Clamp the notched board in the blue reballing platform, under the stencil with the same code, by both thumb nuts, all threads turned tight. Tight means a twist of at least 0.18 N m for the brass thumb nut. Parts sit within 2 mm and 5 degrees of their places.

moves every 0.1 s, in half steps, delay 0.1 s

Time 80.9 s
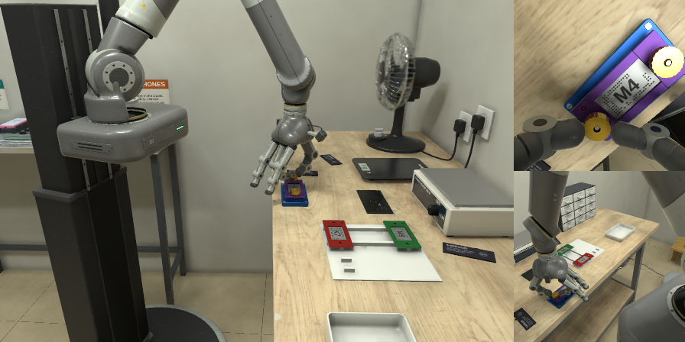C522 R527603497500600500437500423024t500474658i530611668m500521660r470611667e472452503

R501498498500394500500i500508494r500508494
R501500498502396501500t500501500i500511492r500510492
R502500501502396501500i500510493r500509493
R502500501500396500500i500507495r500507495
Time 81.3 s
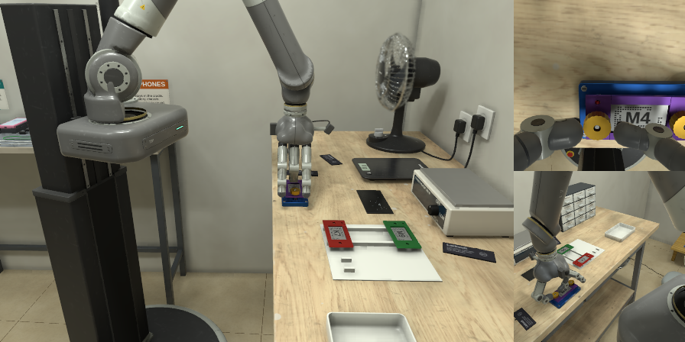C522 R527603497500600500513500401026t500474658i530619661m500523660r470618662e473451495

R500500500500394500500i500503497
R500500500502396501500r500503498
R503498500502396501500i500503497
R502498501500396500500i500503497
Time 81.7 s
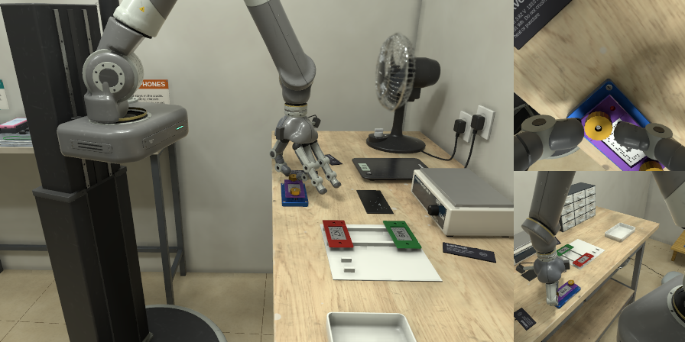C522 R527603497500600500581500441025t500474658i530621661m500523660r470624657e474451487

R499500502500396500500i500503497
R499500502500394500500i500503497
R500500500502394501500i500503497
R500500500502396501500i500503497
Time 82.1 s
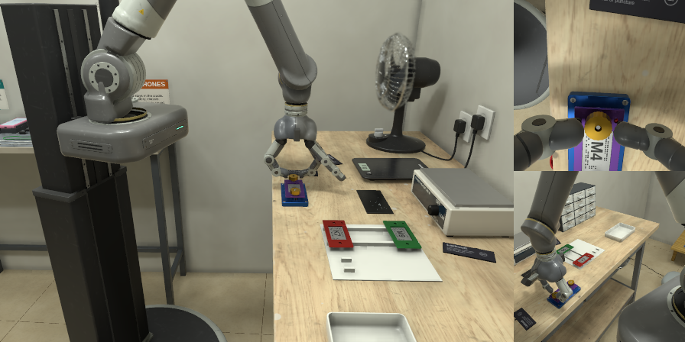C522 R527603497500600500598500518025t500474658i530620661m500523660r470625657e475452480

R500500500500396500500
R499500502500396500500i500503497
R499500502500396500500i500503497e504510457
R500500500500396500500i500503497
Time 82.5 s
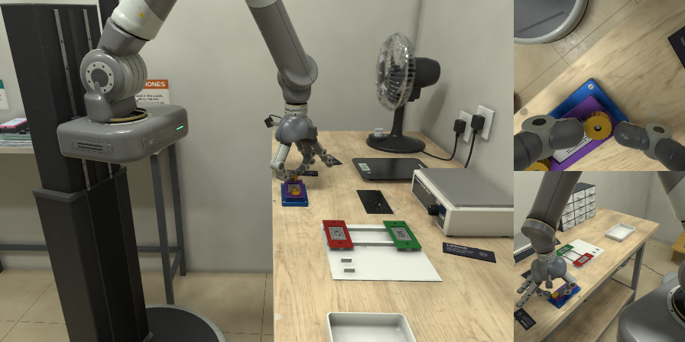C522 R527603498500600500555500583025t500474658i530618663m500523660r470625657e476453471

R498500499500394500500i500503497
R497500500502394501500
R497500500502396501500i500505496
R498500499500396500500
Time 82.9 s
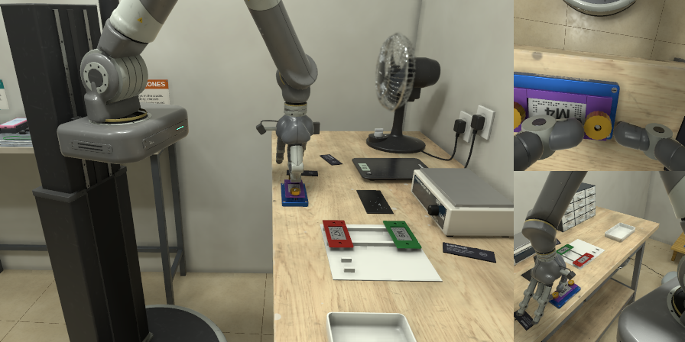C522 R527603498500600500468500595025t500474658i530616665m500523660r470625657e476456463

R498500499500396500500
R500500500500394500500i500505496
R501500498500394500500i500505496
R500500497500396500500t500504500m500496500
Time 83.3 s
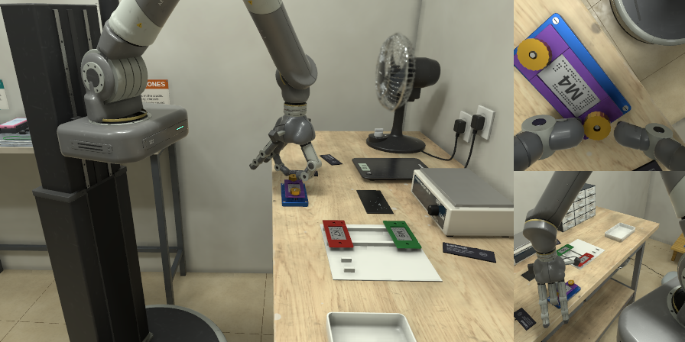C522 R527602497500600500414500551025t500474658i530621660m500523660r470625657e477459456

R498500499500398500500t500505500
R500500500501404498500m500496500
R500500500500438500500t500501500m500496500
R498500499500478500500t500498500m500496501
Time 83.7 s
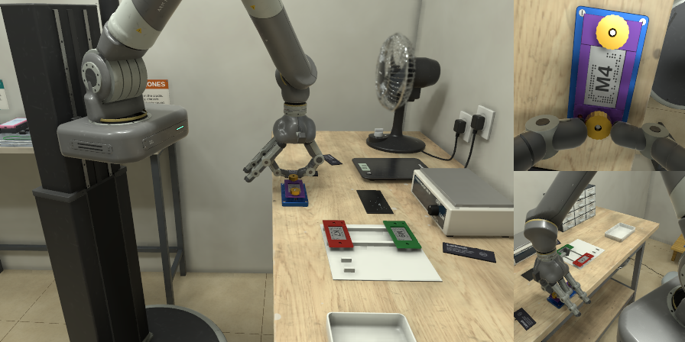C522 R527602497500600500402500480018t500478658i530623659m500519660r470625657e478461450

Rt500499499m500500501
Rt500501499i500500499m500498499r500498501
R502502501500506500500i500498502r500496504
R502502501500540500500t500503500i500497503m500497499r500495504
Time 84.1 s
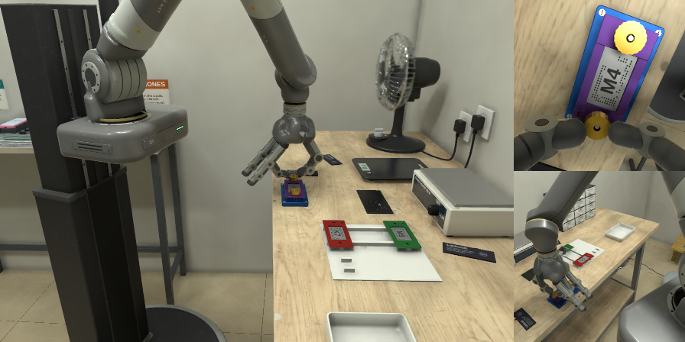C522 R527602497500600500403500477017t500477658i530621660m500518660r470623658e478461450

R500500503500578500500i500498502r500492506
R500500503500598500500
R502502501500604500500t500502499i500498501m500497499r500493505
R502502501500606500500r500495504
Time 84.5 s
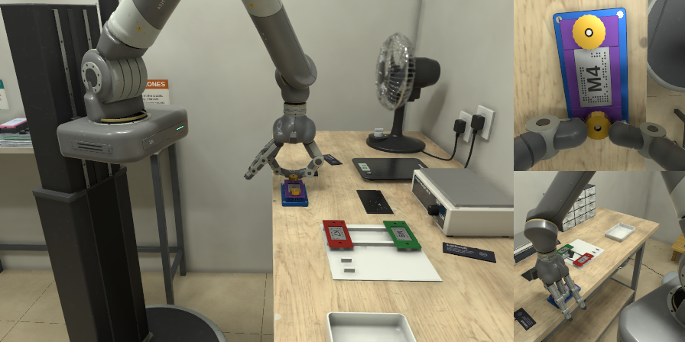C522 R527602497500600500406500535017t500478658i530618663m500518660r470616664e477458456

R502502501500606500500r500496503
R502502501500606500500
R502502501500606500500
R503502500500606500500
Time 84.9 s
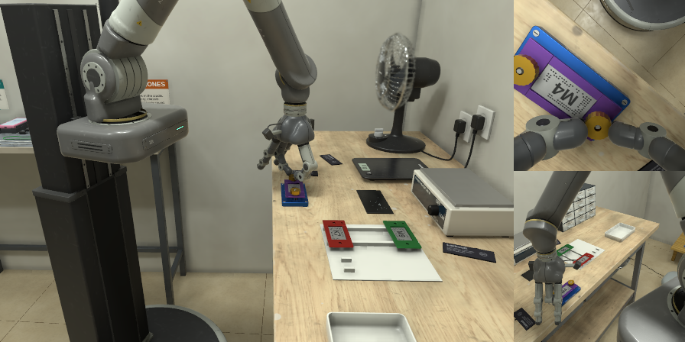C522 R527602497500600500461500592017t500477658i530612668m500518660r470611667e476455464

R503502500500606500500
R503502500500606500500
R501502498500606500500
R501502498500606500500
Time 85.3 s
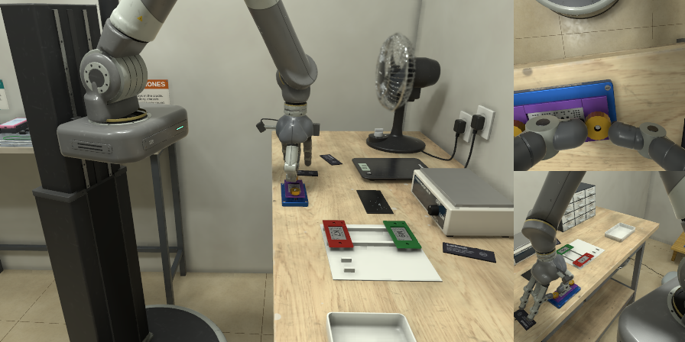C522 R527602498500600500540500592017t500477658i530611668m500518660r470611667e475453472

R501502498500606500500
R501502498500606500500
R500502497500606500500
R500502497500606500500
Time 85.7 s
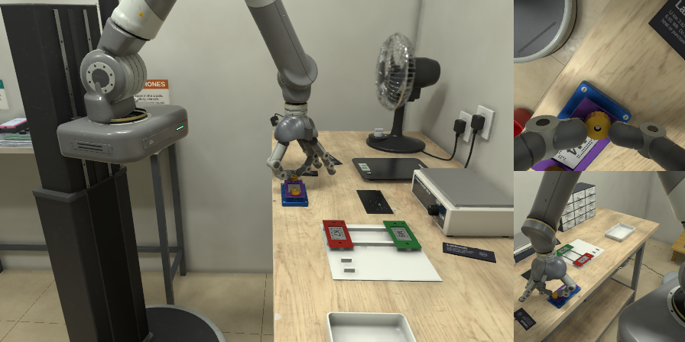C522 R527603497500600500594500534017t500477658i530611668m500518660r470611667e474452479

R500502497500606500500
R500502497500606500500
R500502497500606500500
R498502499500606500500
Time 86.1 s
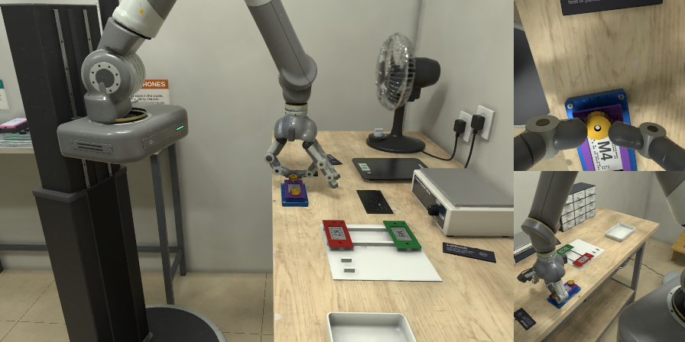C522 R527603497500600500589500455017t500477658i530611668m500518660r470611667e474451487

R498502499500606500500
R498502499500606500500
R498502499500604500500
R498502499499604502500e499502530
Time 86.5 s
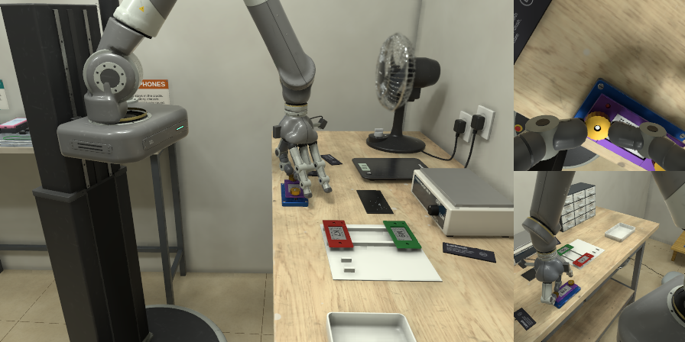C522 R527603497500600500528500404017t500477658i530611668m500518660r470611667e472451495

R497502500499606502500
R497502500500606500500
R497502500500606500500
R499502502500606500500
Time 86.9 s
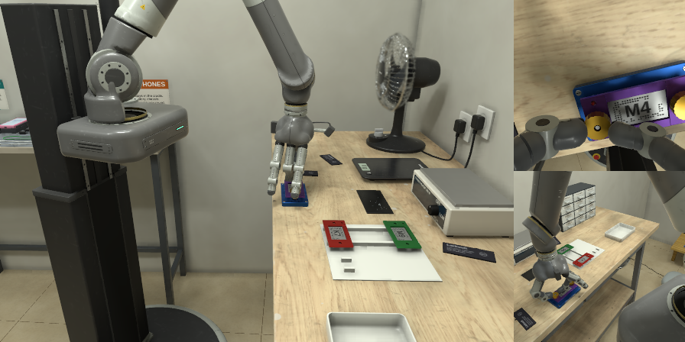C522 R527603497500600500450500413017t500477658i530611668m500518660r470611667e471452502

R499502502500606500500
R499502502500604500500
R499502502499602502500
R500500500499570502500
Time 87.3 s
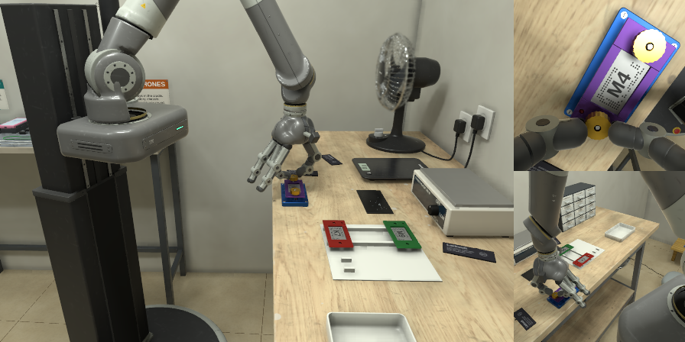C522 R527603497500600500403500476017t500477658i530611668m500518660r470611667e470454512

R500500500500526500500
hold
hold
R500502500500496500500i500503498m500499500
